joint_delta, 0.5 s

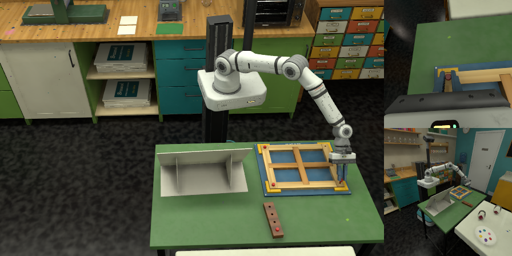R joints -37 65 69 -60 33 -84, 735 385 69, 63 -11 -77, -17 -99 0, 14. Torso joints 610. Base. Camera 1663 -516 1470, -70 14 -70, 20 98 -1

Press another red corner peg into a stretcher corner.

R500514494491495510486 B500500500
